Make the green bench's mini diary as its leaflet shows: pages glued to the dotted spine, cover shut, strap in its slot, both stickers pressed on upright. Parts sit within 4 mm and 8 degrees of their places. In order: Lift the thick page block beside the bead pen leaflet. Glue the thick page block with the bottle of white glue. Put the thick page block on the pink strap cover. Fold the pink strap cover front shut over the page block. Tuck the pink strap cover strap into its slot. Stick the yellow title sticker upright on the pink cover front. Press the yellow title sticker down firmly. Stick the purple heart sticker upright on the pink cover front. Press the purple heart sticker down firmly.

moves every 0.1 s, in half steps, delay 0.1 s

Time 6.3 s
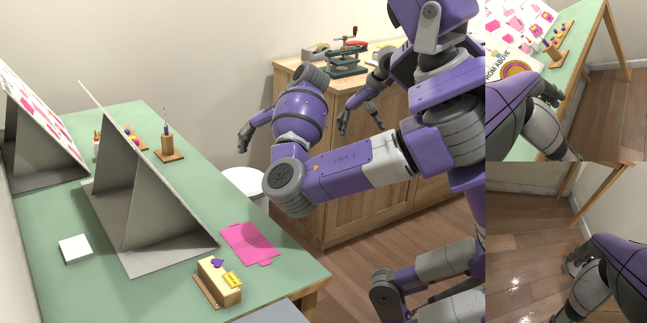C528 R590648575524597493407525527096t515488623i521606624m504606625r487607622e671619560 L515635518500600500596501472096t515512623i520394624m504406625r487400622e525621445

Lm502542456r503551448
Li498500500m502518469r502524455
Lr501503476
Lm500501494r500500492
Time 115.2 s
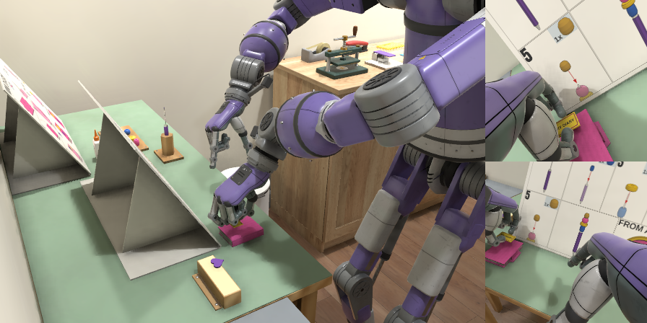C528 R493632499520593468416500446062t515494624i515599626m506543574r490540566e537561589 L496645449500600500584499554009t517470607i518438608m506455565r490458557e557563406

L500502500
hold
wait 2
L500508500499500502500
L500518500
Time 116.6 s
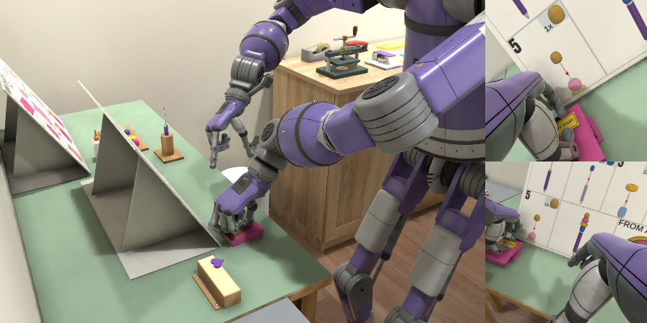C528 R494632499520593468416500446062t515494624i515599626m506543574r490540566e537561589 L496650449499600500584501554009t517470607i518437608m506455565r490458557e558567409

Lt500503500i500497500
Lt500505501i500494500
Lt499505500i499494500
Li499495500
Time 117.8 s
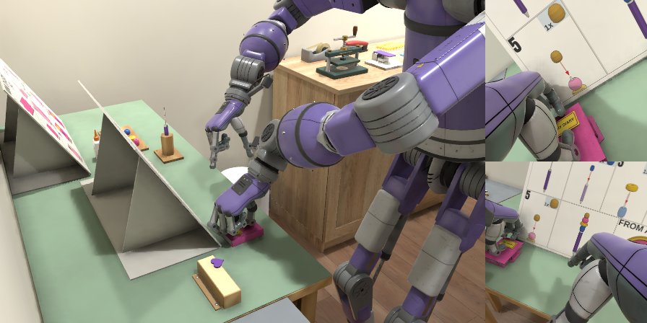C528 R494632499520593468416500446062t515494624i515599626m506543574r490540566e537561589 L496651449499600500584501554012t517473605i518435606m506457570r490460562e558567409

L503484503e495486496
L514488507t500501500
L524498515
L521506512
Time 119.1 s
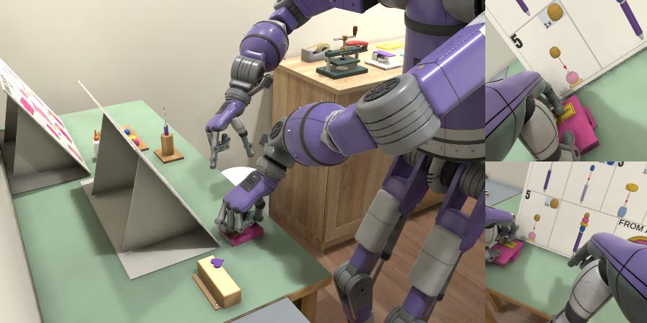C528 R494632499520593468416500446062t515494624i515599626m506543574r490540566e537561589 L500650451498600500584502554015t517475606i517432606m506457574r490460566e558568409

L502484501
L500482500e492484497
L500488500i500501498
hold
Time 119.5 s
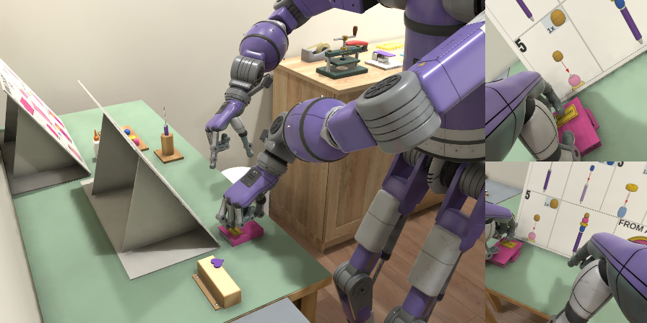C528 R494632499520593468416500446062t515494624i515599626m506543574r490540566e537561589 L500647452499600500584501554016t517475606i517431610m506457574r490460566e558565407

hold
hold
L499480497500506500500t500503500i500497500
L498458495500512500500
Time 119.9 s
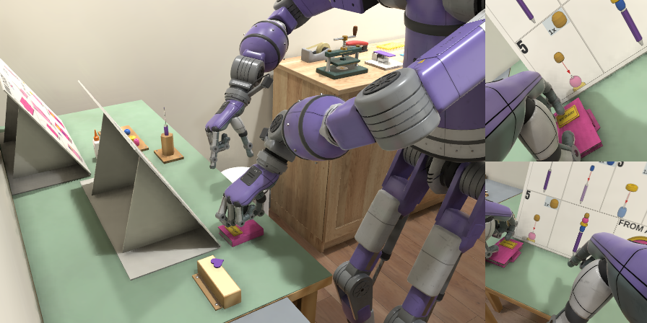C528 R494632499520593468416500446062t515494624i515599626m506543574r490540566e537561589 L500645452499600500585501552016t517475606i517431608m506457574r490460566e557564406

L494436487500518500500
L492418480501526498500e504434453
L487408464501532498500e512418441
L479408444501538498500e526414433
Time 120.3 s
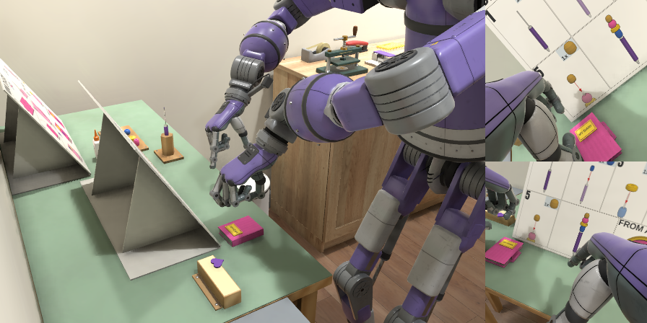C528 R493632499520593468416500446062t515494624i515599626m506543574r490540566e537561589 L499631448499600500592501538020t517478606i517429608m506457575r490460566e558555399

L472428422501542498500e538424433
L468458410501544498500e546442442
L467506408501546498500e537472460
L472548418500544500500e519500483
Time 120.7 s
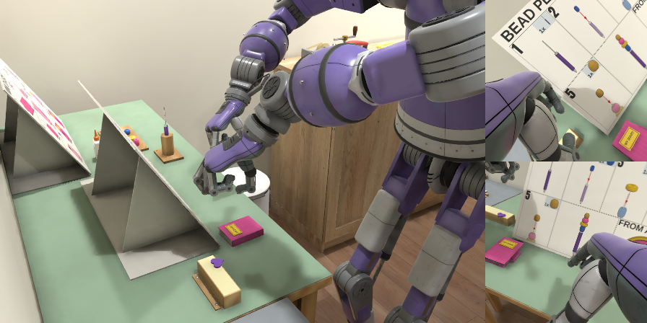C528 R494632499520593468416500446062t515494624i515599626m506543574r490540566e537561589 L493618431500600500600500507020t517478606i517429608m506457575r490460566e565539385

L479574440500538500500e502520501
L489580466502530501500e488528515
L495568483502522501500
L496544492499514502500
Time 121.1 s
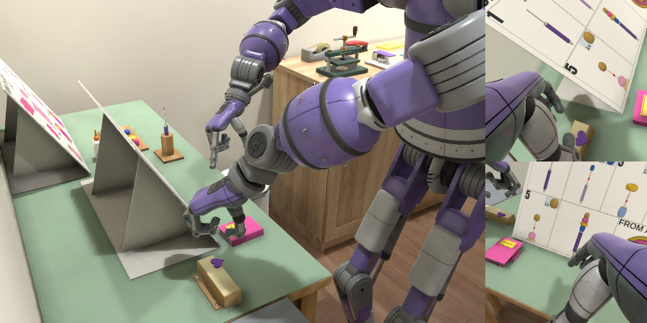C528 R493632499520593468416500446062t515494624i515599626m506543574r490540566e537561589 L489635420500600500598500478020t517478606i517429608m506457575r490460566e565542386

L499522497e498518506
Le503512499
hold
hold
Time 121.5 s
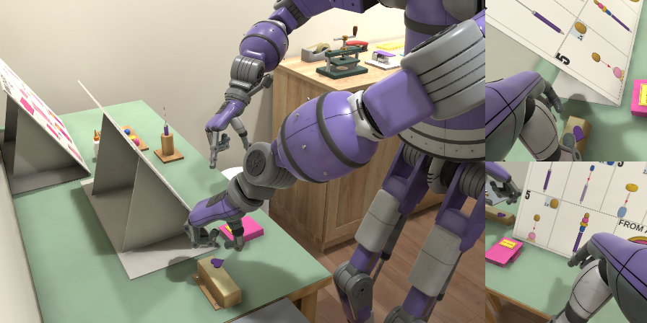C528 R494632499520593468416500446062t515494624i515599626m506543574r490540566e537561589 L489638420500600500597500476020t517478606i517429608m506457575r490460566e565544387

L500516500
L500534500
L500538500
L500532500
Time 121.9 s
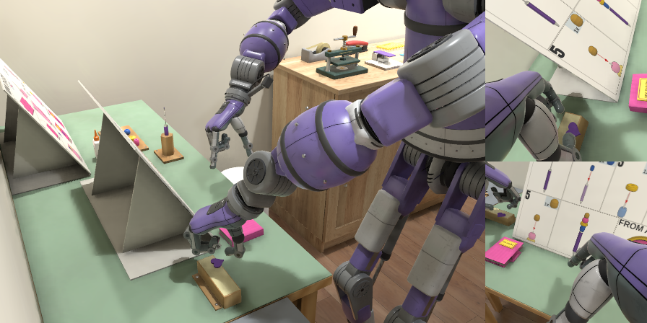C528 R494632499520593468416500446062t515494624i515599626m506543574r490540566e537561589 L489642420500600500597500476020t517478606i517429608m506457575r490460566e565547388

L502526501
L500516500
L500508500
L500504500
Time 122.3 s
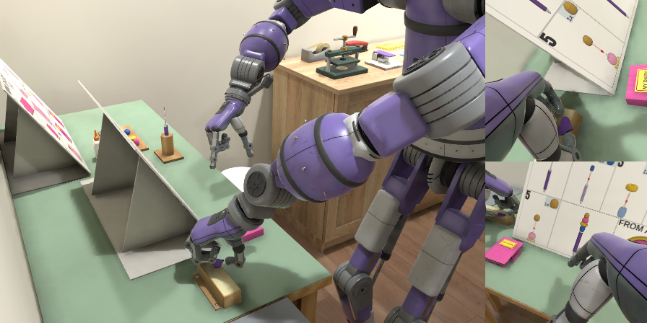C528 R494632499520593468416500446062t515494624i515599626m506543574r490540566e537561589 L489647420500600500597500476020t517478606i517429607m506457575r490460566e565552389

hold
Lt500497500i500502501
Lt500495500i500504501
Li500504501
Lt500497500i500505500
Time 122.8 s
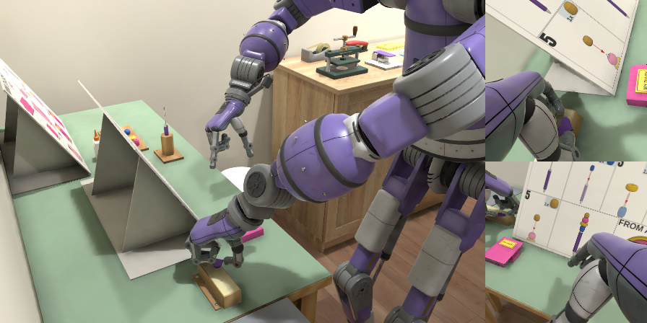C528 R494632499520593468416500446062t515494624i515599626m506543574r490540566e537561589 L489647420499600500597501476015t517474606i517432607m506457575r490460566e565552389

Lt500498500i500505500
hold
Lt500498500i500504501
Lt500497500i500504501
Li500499501
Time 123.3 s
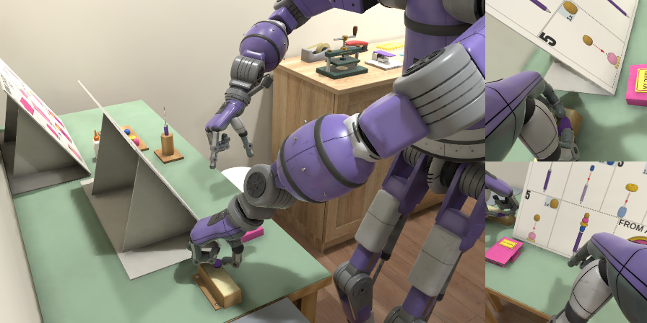C528 R494632499520593468416500446062t515494624i515599626m506543574r490540566e537561589 L489647420500600500597500476010t517471606i518437607m506457574r490460566e565552389

Lt500499499i500501499m500500499
Lt501497498i501503498m500500497r500500497
hold
Li501504499m500500497r500500497
Lm500500497r500500497
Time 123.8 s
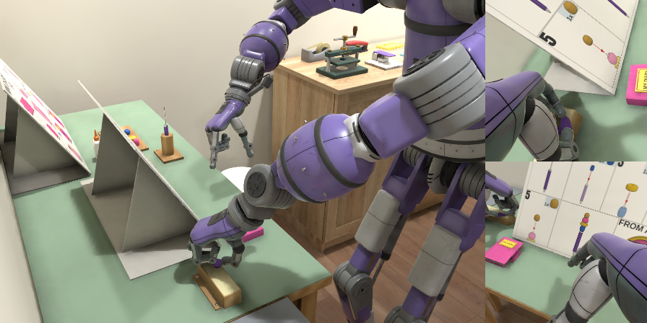C528 R494632499520593468416500446062t515494624i515599626m506543574r490540566e537561589 L489647419500600500597500476009t518470606i518437607m506456572r490460564e565552389

Lm500500497r500500497
Lm500500497r500500497
hold
Lm500500497r500499498
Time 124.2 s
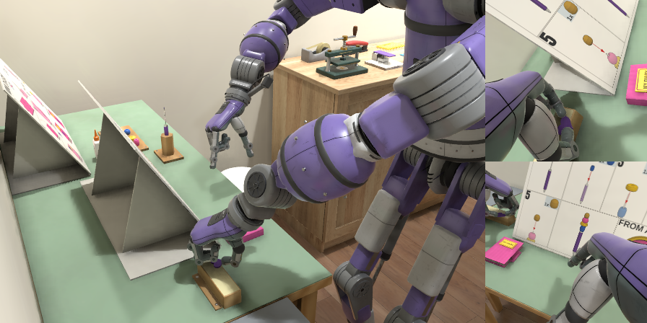C528 R494632499520593468416500446062t515494624i515599626m506543574r490540566e537561589 L489647419500600500597500476008t518470606i518437607m506456568r490460560e565552389

L500494500
L499484502
L499478502m500499498r500499499
L501478503
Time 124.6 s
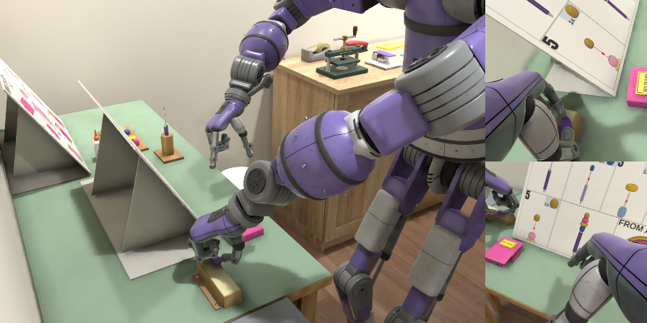C528 R493632499520593468416500446062t515494624i515599626m506543574r490540566e537561589 L489645420500600500597500476008t518470606i518437608m507456566r490459558e565551389

L505474510
L508468524
L520470552501500498500
L530478578501498498500
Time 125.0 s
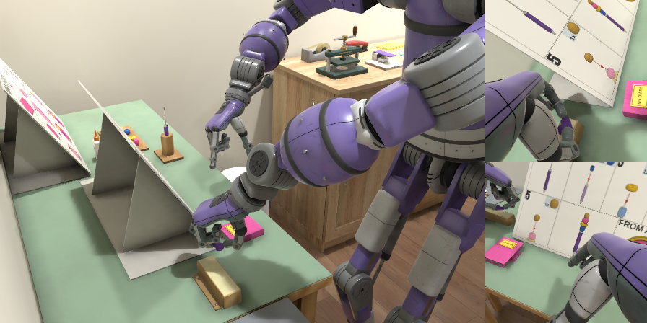C528 R494632499520593468416500446062t515494624i515599626m506543574r490540566e537561589 L490639424500600500597500476009t518470606i518437608m507455564r490458558e567548386

L536492597e501526509
L537508600500498500500e493536521
L535522593500498500500e490546528
L528534576e491548531
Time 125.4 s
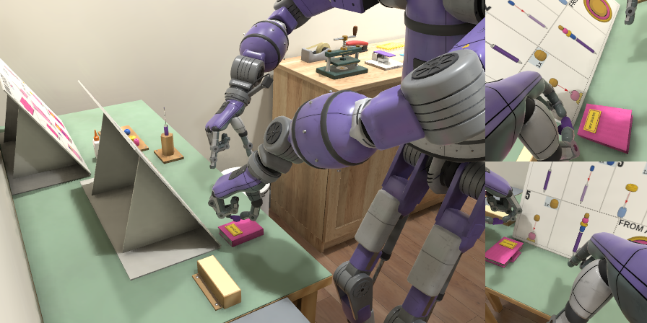C528 R494632499520593468416500446062t515494624i515599626m506543574r490540566e537561589 L498638444500600500597500478009t518470606i518437608m507455564r490458558e567553388

L519536549e495540526
L510534525e500530519
L505520510e501516509
Le501504503
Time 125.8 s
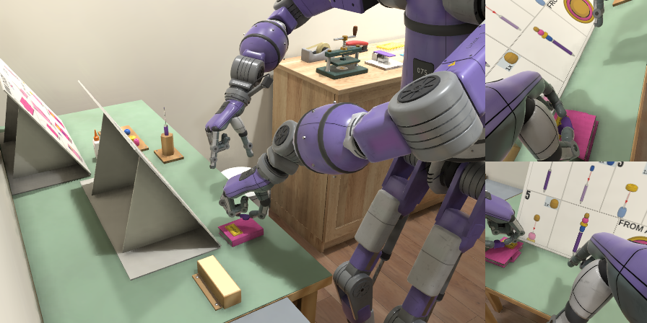C528 R494632499520593468416500446062t515494624i515599626m506543574r490540566e537561589 L502645454500600500598500478009t518470606i518437608m507455564r490458558e566563394

hold
L501500498500498500500
hold
hold
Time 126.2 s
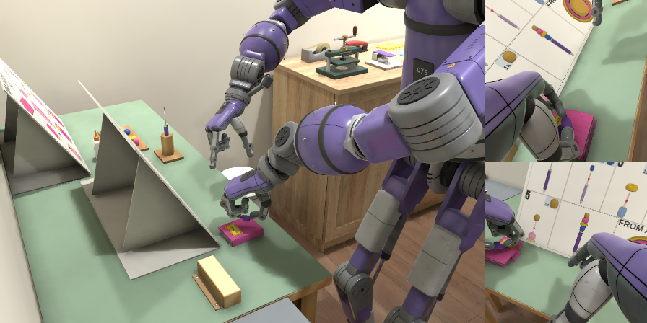C528 R494632499520593468416500446062t515494624i515599626m506543574r490540566e537561589 L502646454500600500598500479009t518470606i518437608m507455564r490458558e566563394

L498510499
L498518499500502500500
L500520500
L500516500
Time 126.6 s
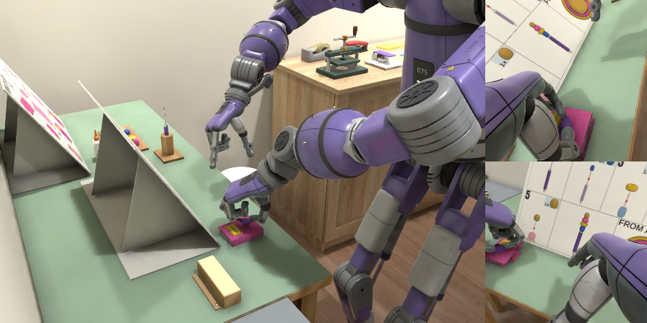C528 R493632499520593468416500446062t515494624i515599626m506543574r490540566e537561589 L502649454500600500598500478009t518470606i518437608m507455564r490458558e566565395

L500512500
L499508502t499499499
Li500501500
Lt500501500i500499500
